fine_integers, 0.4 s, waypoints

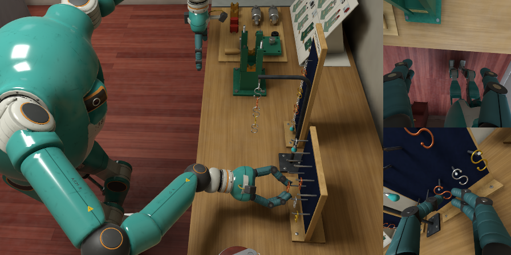R 671 -216 96, 96 6 -26, -13 -76 -64, 14, tips 0 -16 145, 12 16 147, -12 15 147. L 434 200 229, 0 0 -100, 0 -100 0, 126, tips 0 75 145, 12 -74 147, -12 -74 147. Base. Camera 514 -759 940, -9 66 -74, 100 7 -6
67129,-21631,9575,-20608,7130,-15388,1401,0,-1558,14541,1152,1577,14681,-1151,1531,14668,43412,20038,22869,31413,2,-1,12610,0,7514,14544,1152,-7408,14653,-1151,-7408,14653,0,0,0

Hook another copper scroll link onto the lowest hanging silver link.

57507,-11585,11675,-20205,7557,-15263,1217,0,-1378,14582,1152,1376,14640,-1151,1605,14665,43410,20038,22870,31415,3,0,12610,0,7514,14544,1151,-7408,14653,-1151,-7408,14653,20,-12,0
